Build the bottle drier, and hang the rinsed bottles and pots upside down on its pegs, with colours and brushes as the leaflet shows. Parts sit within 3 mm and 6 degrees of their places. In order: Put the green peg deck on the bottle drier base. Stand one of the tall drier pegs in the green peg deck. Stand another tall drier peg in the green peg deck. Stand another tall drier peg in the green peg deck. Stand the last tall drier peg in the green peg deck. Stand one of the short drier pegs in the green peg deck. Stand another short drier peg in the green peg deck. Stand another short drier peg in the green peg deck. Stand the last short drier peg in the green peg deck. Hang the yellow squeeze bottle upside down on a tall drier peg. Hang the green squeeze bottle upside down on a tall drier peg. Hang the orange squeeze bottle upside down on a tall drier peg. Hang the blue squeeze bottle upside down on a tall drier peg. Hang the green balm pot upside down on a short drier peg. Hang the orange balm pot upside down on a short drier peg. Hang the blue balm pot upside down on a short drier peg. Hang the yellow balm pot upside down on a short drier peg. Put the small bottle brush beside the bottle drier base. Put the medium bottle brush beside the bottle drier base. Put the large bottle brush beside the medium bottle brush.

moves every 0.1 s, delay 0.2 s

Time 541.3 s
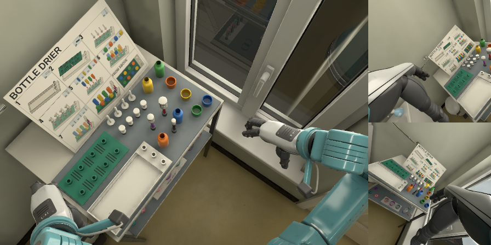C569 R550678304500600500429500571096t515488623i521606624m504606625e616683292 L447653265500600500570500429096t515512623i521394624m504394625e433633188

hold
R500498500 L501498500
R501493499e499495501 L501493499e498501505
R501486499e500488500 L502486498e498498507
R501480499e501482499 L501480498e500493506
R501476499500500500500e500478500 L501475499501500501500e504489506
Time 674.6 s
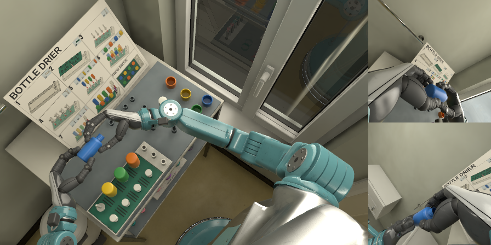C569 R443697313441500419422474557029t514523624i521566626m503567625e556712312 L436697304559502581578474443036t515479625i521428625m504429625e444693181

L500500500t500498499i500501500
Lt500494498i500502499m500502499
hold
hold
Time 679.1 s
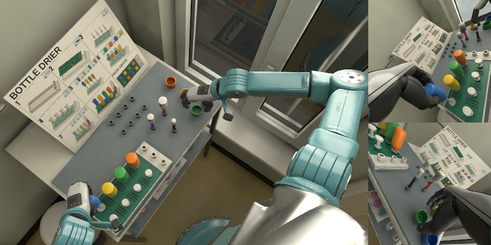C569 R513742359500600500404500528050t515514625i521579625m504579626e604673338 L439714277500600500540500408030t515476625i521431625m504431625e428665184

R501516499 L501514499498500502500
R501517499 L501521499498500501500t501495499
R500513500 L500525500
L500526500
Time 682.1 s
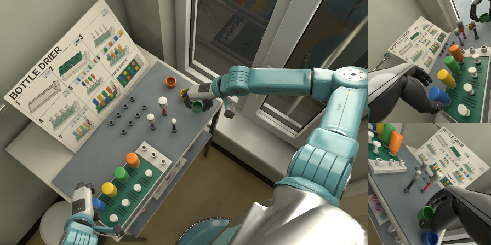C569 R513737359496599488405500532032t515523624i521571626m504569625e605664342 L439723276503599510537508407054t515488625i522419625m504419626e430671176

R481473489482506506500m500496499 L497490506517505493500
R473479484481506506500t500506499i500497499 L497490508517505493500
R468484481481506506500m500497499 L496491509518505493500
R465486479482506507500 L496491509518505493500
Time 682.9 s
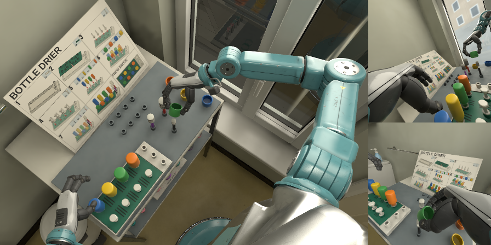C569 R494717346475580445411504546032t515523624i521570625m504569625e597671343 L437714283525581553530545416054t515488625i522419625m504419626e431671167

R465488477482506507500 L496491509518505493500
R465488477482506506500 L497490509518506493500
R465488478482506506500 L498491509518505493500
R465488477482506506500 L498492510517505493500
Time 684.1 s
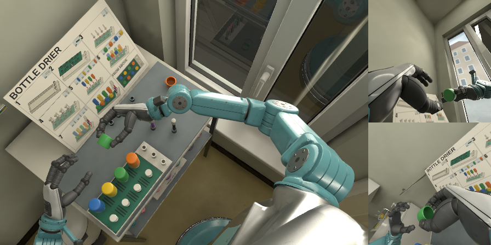C569 R448700316445510417420523556032t515523625i521570626m504569625e565701330 L434700297556512582537585462054t515488625i522419625m504419626e435678196

R496499496
R499500499m500497499
L499500500500500500500
hold
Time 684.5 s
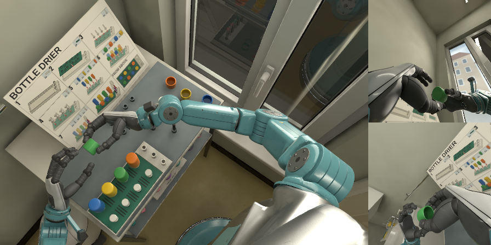C569 R442697312441500419422526557032t515523624i522570625m505570626e561704326 L435698301559500581540587471054t515488625i522419625m504419626e441682205

hold
hold
L500500500
hold
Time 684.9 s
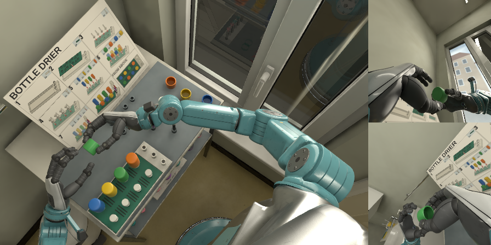C569 R442697312441500419422526557032t515523624i522570625m504570626e561704326 L435698301559500581540587471054t515488625i522419625m504419626e442682205

L501500501t500497500i500503500m500503500
L504500505501500499500t500495500i500505500m500505500
L507500510502500498500m500505500
L510499513t500495500i500505500m500505500
L510499514t500495500i500505500m500505500
L509499512i500505500m500505500
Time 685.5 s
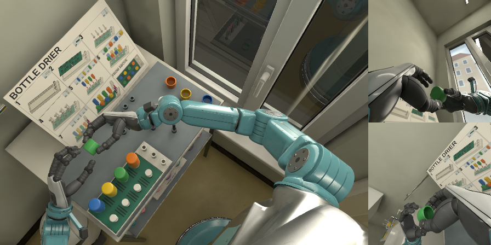C569 R442698312441500419422526557032t515523624i522570625m504570626e561704326 L437698304559498581542586472046t515484625i521423625m504424625e444684209

L506500508t500495500i500505500m500506500
L503500504t500495500i500505500m500506500
Lt500495500i500505500m500506500
Lt500497499i500502499m500501499
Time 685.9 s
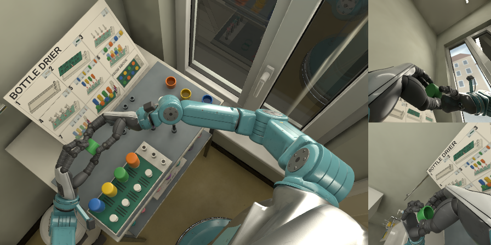C569 R442698312441500419422526557032t515523624i522570625m504570626e561704326 L440697308559497581542587472034t515479625i521429626m504430626e446684211

Lt500493498i499503499m501502499
Lt500492498i499503499
Rt502506499 Li499505499m500503499
Li500505499m500504499
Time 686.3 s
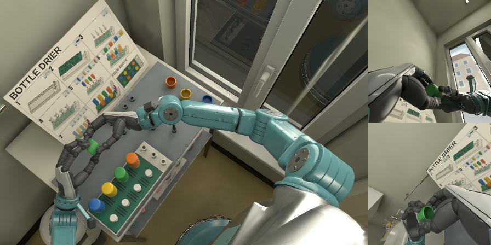C569 R442698312441500419422526557032t515523624i522570625m504570626e561704326 L440697308559498581542587472032t515477624i521430625m504430626e446684211

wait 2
Rt500503500i500499500m500499500
R500500500499500499500t499500500i500499500m500499500
Rt500499500i500501500m500501500
Rt500498500i500502500m500502500
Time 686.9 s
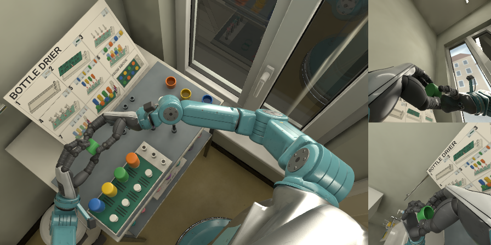C569 R442698312441500419422526557032t515523624i522570625m504570626e561704326 L440697308559497581542586472032t515477624i521430625m504430626e446684211

Rt501498500i500503500m500503500
R500500501t501497500i500503500m500503500 L499500499
R505500507501500501500t500494500i500507500m500508500 L495499494499499501500t500495499i500503499m500503499
R510501515503499500500i500505500m500506500 L491496489498499501500
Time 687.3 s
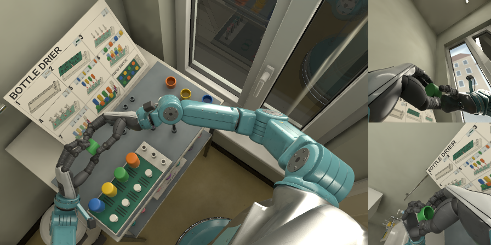C569 R442697312441500419422527556037t515521625i522573625m504572626e561704327 L440697308559498581542586472032t515477624i521431625m504431626e446684211

R516505524508497498500t500496500 L493489489493499504500i500503500e475480472
R519508531513496496500m500501499 L498485491487498507500t501494499e468470464
R521509535517495495500 L503493488484497508500t501493499
R522510535518494494500 L507504483483497508500t501492499i500504499
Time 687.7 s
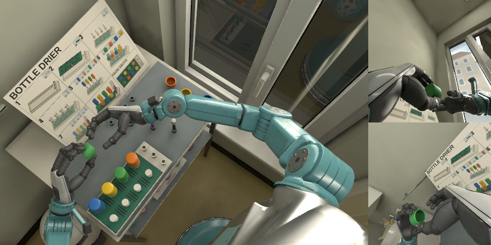C569 R447699319443507418421524557048t515515625i522578625m504579626e565700331 L438695304557506582539586467032t515478624i521431625m504431625e436677201

R522511535519494494500 L508510480483498509500
R521511535519494494500 L508511480482498509500
R521511534518494493500 L508512480482498509500
R521511534518494493500 L508512481483498509500i499504499
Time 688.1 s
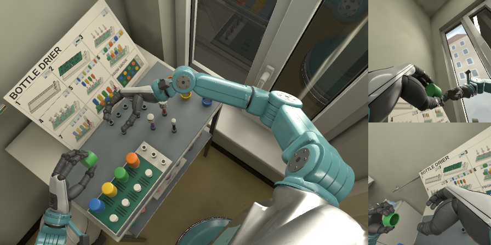C569 R457705334451533419418516555049t515515625i522578625m504579625e569693338 L440697297551532579531580448032t515478624i522431625m504431625e430668185

R521511534518494494500 L508512481483498509500
R521511534518494494500 L508512481483497508500
R521511533519495494500 L508512481483497508500
R521511533519495494500 L508512482483498509500
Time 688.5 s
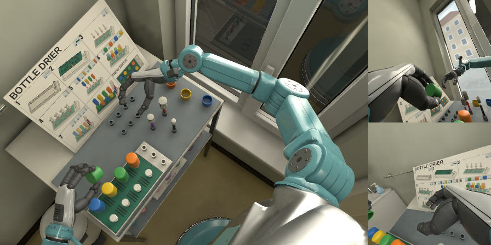C569 R465710347461554426415510552049t515515625i522578625m504579625e571688342 L443703290544555571524569432032t515478625i521431625m504431625e428663176

R520511533518494493500 L508512482483498509500
R520512533518494493500 L509513482482498508500
R521512533518494494500 L509514482482497508500t500493499i500503500e509519484
R521512533519494494500 L509513482483497509500i500504499
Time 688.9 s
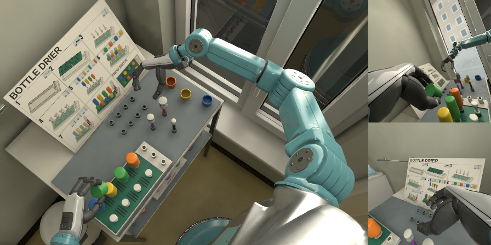C569 R474715362472575440412505547049t515515625i522578625m504579625e572683345 L446709282533575557519553418032t515478625i521431625m504431625e429663167

R521512532519495494500 L508514482483497509500
R520513531519495494500 L507514484483497509500
R518518527518494494500 L506516488482497509500
R514522522518494493500 L505519492482497509500t500492498
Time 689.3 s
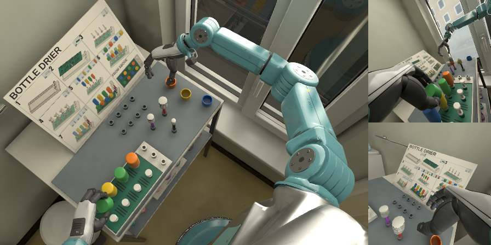C569 R484721376484591461408501540049t515515625i522578625m504579625e573679347 L449715273520591537518533407032t515478625i521431625m504431625e431669162

R508530512518495493500 L504522496483497508500
R503536504518495494500 L503523499484498508500
R500535500514496496500 L502524501487498506500t501494499i500503500
R500529499509497497500 L501521502492499504500t501493499
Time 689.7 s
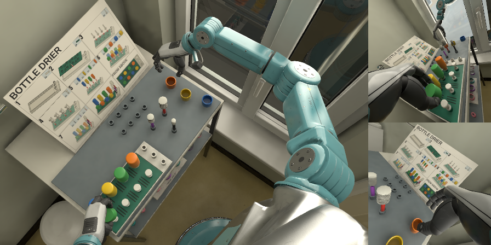C569 R490730386495599485405500532049t515515625i522578625m504579625e574679347 L450723268507599513519512403032t515477624i521431625m504431625e431670169

R500517499 L500514500496500502500t501495499
R500506499
R500500500501500500500
hold
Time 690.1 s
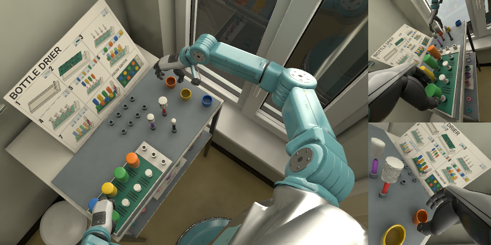C569 R490742387500600499404500528049t515515625i522578625m504579625e574683345 L451732268501600500520500402032t515478624i521431626m504431625e431673176

R500500500
hold
hold
R500508500 L500505499504500500500
R499516500 L500510498507500500500e504508487
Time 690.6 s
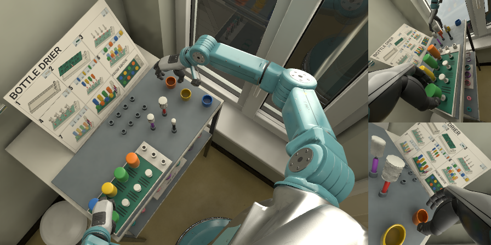C569 R490742387500600500404500528049t515515625i522578625m504579625e574683345 L451732268501600500520500402032t515478624i521431626m504431625e431673176

R499517499 L500516497506500500500e505509490
R500513500 L500518499
R501508500 L500516500
L500510500
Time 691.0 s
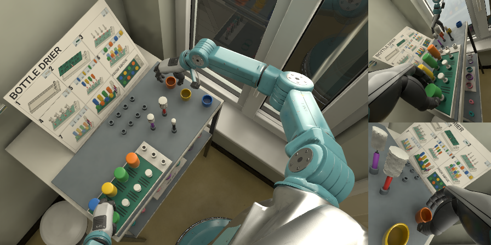C569 R490748387500600500404500528049t515515625i522578625m504579625e572685343 L451736268501600507520507402032t515478624i521431626m504431625e433676172

L500504500
hold
hold
Rt500504500i499497500m500498500 Lt500496500i500502500m500502500
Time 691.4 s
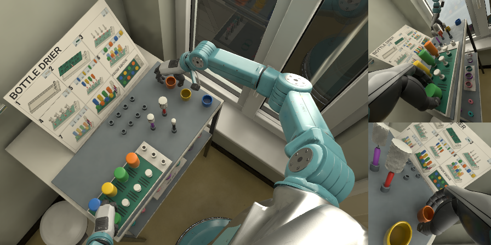C569 R490749387500600500404500528049t515515625i522578625m504579625e572685343 L451740268501600507520507402032t515478624i521431626m504431625e434678172

Rt500506500i499495500m500495500 Lt500499500i500501500m500501500
Lt500501500i500499500m500499500
Rt500505499i500496500m500496500 Lt500501500
Rt500505499i500496500m500496500 Lt500502500i500498500m500498500
Rt500504500i500496500m500496500 Lt500502500i500497500m500497500
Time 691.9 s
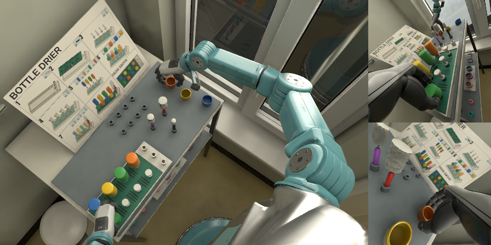C569 R490749387500600500404500528040t515519625i521574625m504575625e572685343 L451740268501600507520507402034t515479624i522430626m504430626e434678172

Rt500499500i500499500m500496500 Lt500506500i500493500m500493500
Rt500498500i500501500m500496500 Lt500508500i500490500m500490500
Rm500496500 Lt500506500
Rt500501500i500499500m500501500
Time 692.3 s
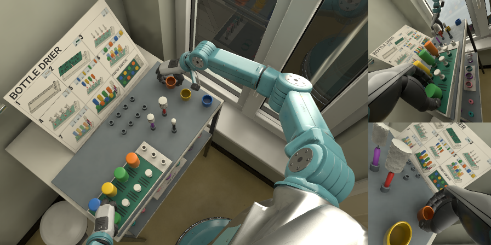C569 R490749387500600500404500528034t515522624i521571625m504570625e572685343 L450740268501600507520507402040t515482624i522426626m504427626e434678172

Rt500506500i500496500m500501500
Ri500497500
R500499500m500499500 L500499500
R500490500499500500500i500497499m500497499 L500490500502500499500
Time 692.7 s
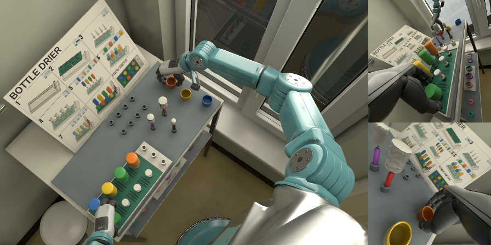C569 R490749387500600500404500528033t515522624i521571625m504570625e572685343 L451740268501600507520507402054t515487624i522419626m504419626e434678172

R500480500497501501500i500496499 L499481499505500497500
R500467502491503503500t500505499i500495499e505485509 L499476498510502495500
R500458502485505505500m500498500 L498476498514503493500
R498457498483505506500t501506499 L497478501516503491500
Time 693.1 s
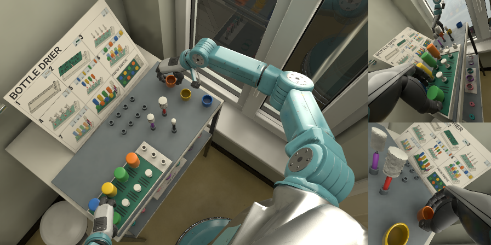C569 R490744386499600497404500529032t515522625i521570625m504569625e573682345 L450735268503599512520511403054t515487624i522419626m504419626e433675168

R495462492482505506500t501507499m500498500 L496480504517503490500
R489470484481506506500 L493482508517504491500
R484477476481506506500t501508498m500497499 L491484511517504491500
R479483470482506506500i500495499 L489486514517503491500
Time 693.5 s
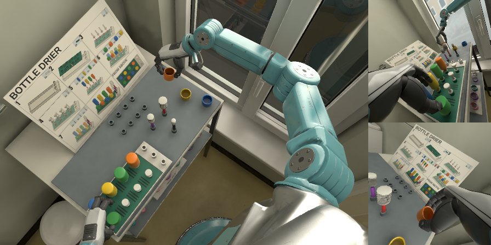C569 R489728385491597476406500535032t515522625i521570625m504569625e574678347 L450726269515594532518529406054t515487624i522419626m504419626e434674161

R478486466482506506500 L489487515517503491500
R477487464482505506500t500507499 L490486515517503491500
R477488464482505506500 L490486515518503491500
R477488464481506507500 L490486515518503491500
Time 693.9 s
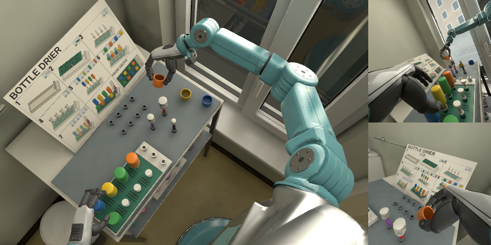C569 R479719370479584450410503544032t515523624i521570625m504569625e573681346 L446719276530579554519551416054t515487624i522419626m504419626e431668164

R477488464481506507500 L490487515517504491500
R477488464482506506500 L490487516517504491500
R477489463482505506500 L490487516517503491500
R477489463482505506500 L490487516517503491500
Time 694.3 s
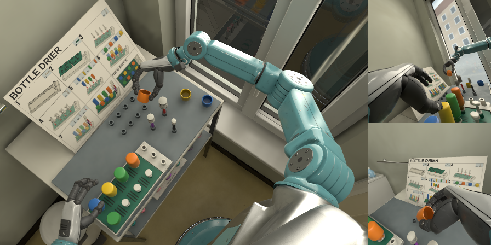C569 R470713356468568434413507549032t515523624i521570625m504569625e571685344 L442713282540561568522566428054t515487624i522418626m504419626e429667170

R477488463482506506500e494513490 L490487516517503491500
R477488463482506506500e494514489 L491487517517503491500
R477488463481506507500e492516487 L491488517517503491500
R476489463481506507500 L490488517517503491500
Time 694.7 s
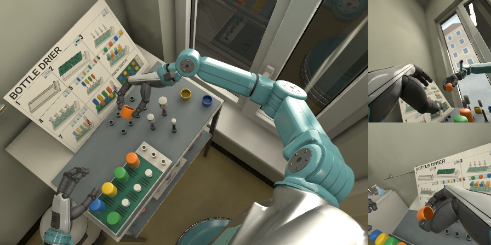C569 R459707338456543421417514554032t515523624i521570625m504569625e568692339 L438706290552533579530579447054t515487624i522418626m504419626e432675184

R476489463482506506500 L491488517517503492500
R477489463483505506500 L496490517514502493500
R479490465484505506500 L501493517509501495500
R484492473487504504500 L502497511504500497500
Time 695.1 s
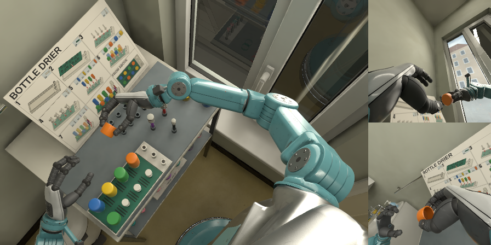C569 R450702324447520418420520556032t515523624i521570625m504569625e565698334 L435700296558510581537586463054t515487624i522418626m504419626e437680196

R490494483492503503500
R495497491496502502500
hold
R500501500500500500500
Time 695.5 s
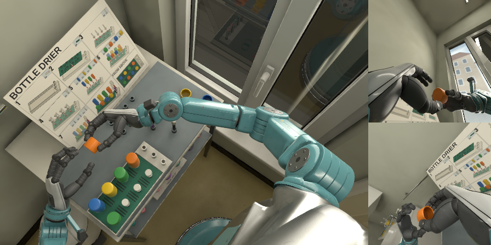C569 R442697312442501419422526557032t515523624i521570625m504569625e560704327 L435698301559500581541586470054t515487624i522418626m504419626e442683205

hold
hold
hold
L502497504499501502500t500494500i500505500m500506500
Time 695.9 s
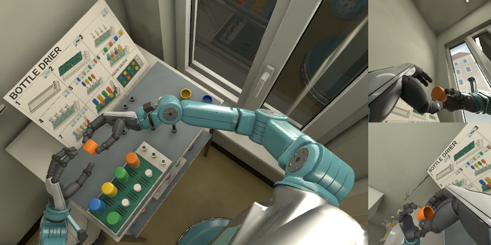C569 R442697312441500419422526557032t515523624i521570625m504569625e560704326 L435698301559500581541586470054t515487624i522418626m504419626e442683204

L505495509497502503500
L509496513497501502500t500494500i500505500m500506500
L510500513t500496500i500506500m500506500
L508501511t500496500i500506500m500506500
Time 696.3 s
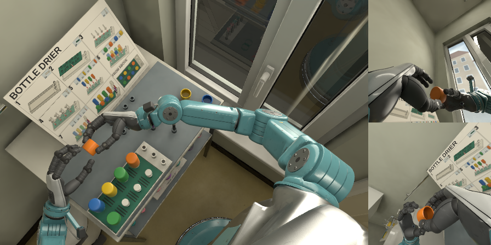C569 R442697312441500419422526557032t515523624i521570625m504569625e560704326 L437697304560504580538586467044t515482624i522423626m504424626e441682206

L506501508t500496500i500507500m500506500
L503500504t500496500i500507500m500506500
L501500501t500496500i500507500m500503500
Lt500499499i499503499
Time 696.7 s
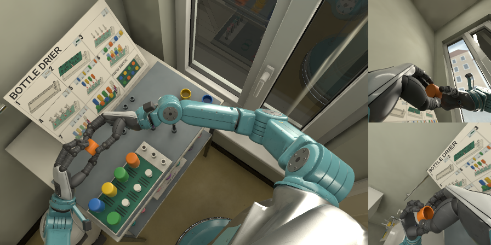C569 R442698312441500419422526557032t515523624i521570625m504569625e560704326 L440697308560504580538586467034t515479625i522430626m504430626e443682208

Lt500494499i499504499m500502499
Lt500492498i499504498
Li500505499m500503499
hold
Rt502508499
hold
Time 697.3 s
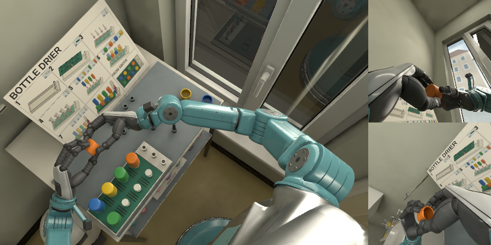C569 R442698312441500419422526557032t515523624i521570625m504569625e561704326 L440697308560504580538586467032t515478624i521432626m504431626e443682208

hold
R500500500500500499500t501504500i499498500m500499500
R500500500499500499500t499500500i500499500m500499500
Rt500499500i500501500m500501500
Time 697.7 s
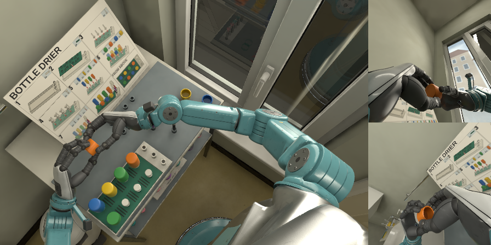C569 R442698312441500419422526557032t515523625i521570625m504569625e561704326 L440697308560504580538586467032t515478624i521432626m504431626e443682208

Rt500498500i500502500m500502500
Rt500498500i500503500m500503500
R500499501t500497500i500503500m500503500 L499500499
R504499506501500500500t500494500i500506500m500508500 L496500494499500501500
R509498512502499500500 L493501487498500502500
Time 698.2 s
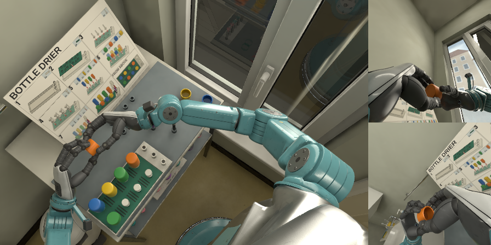C569 R442698312441500419422527556036t515520625i521572625m504571625e561704327 L440697308560504580538586467032t515478624i521432626m504431626e443682208

R512492513507497499500i500504500 L497503485493499504500
R515488514513495498500 L505506486488498506500
R523495517516494497500 L510508486485498508500
R530507521517493496500 L512509486484498509500
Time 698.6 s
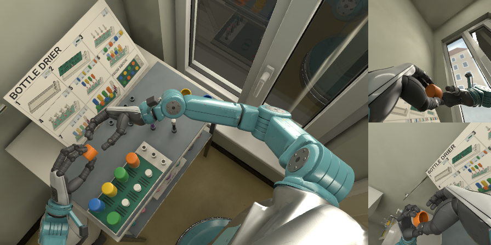C569 R446695316443506418421524556048t514515625i521578625m504579626e564700332 L438698303559513580535585461032t515478624i521432626m504432626e437679198

R534514524517493495500 L512509487484498509500
R534514524517493496500 L512509487484497509500
R533514523517493496500 L511508487484497509500
R533514523518493496500 L512508487484498509500
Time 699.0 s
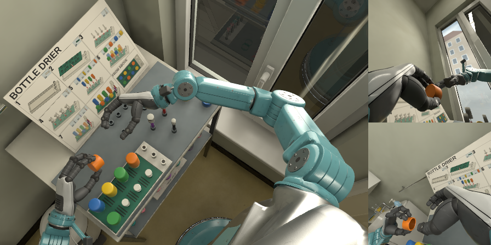C569 R459699325452530417417515553049t514515625i521578625m504579625e574693338 L443703297552538576526578443032t515478624i521432626m504432626e431673184

R534515523518493495500 L512509488484498509500
R534515523517493495500 L512510489484498509500
R533514522517493496500 L512509489484498509500
R533515522517493496500 L512509488483498509500
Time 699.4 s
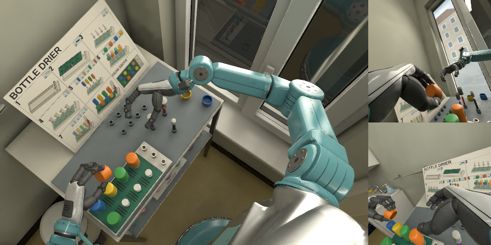C569 R472705334462550423413508549049t514515625i521578625m504579625e581687340 L447707292544558568520568429032t515478624i521432626m504432626e429669178

R534515522517493495500 L513510488483497509500
R534515523518493495500 L513510489484497509500
R533515522518493496500 L513510489484498509500e504509497
R533515522517493496500 L512510489484498509500e502506502
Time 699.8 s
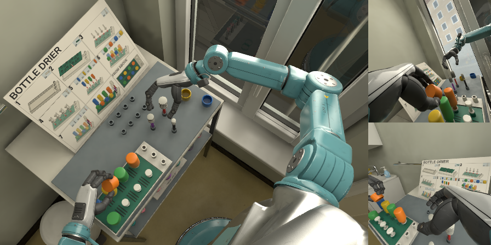C569 R488713345474573436408502540049t514515625i521578625m504579625e592678342 L453713286531580551515549414032t515478624i521432626m504432626e430669172

R534515522517493495500 L512512490483497509500
R534516522518493495500 L510513493483497509500
R534516521518493495500e517479499 L507515496484497509500
R534516521517493495500 L505517497484498509500
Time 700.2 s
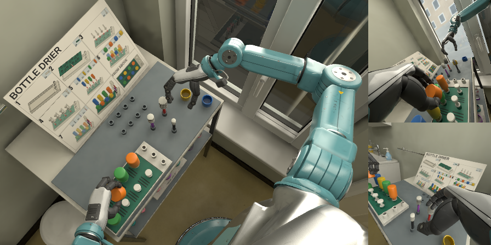C569 R501719354483586452405499531049t515515625i521578625m504579625e598672342 L457717281520592534513532406032t515478624i521432626m504432626e430671173

R533516521517493495500 L504518500484498509500
R531519520517493496500 L502519502484497509500
R523526514518493496500 L501520502488498507500
R514532507517494496500 L501519501493499504500
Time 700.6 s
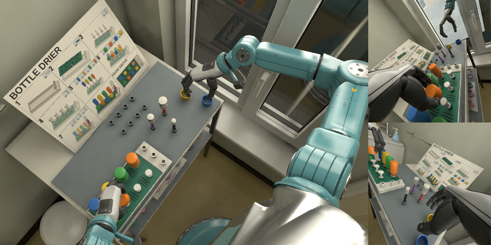C569 R517727365494597478402498520049t515515625i521578625m504579625e606667339 L459725279505599510514509401032t515478624i521432626m504432626e430671186

R506531502513495496500 L500512500
R501526500508497498500 L500504500
R500515499 L500500500500500500500
R500506499501500500500 L500500500
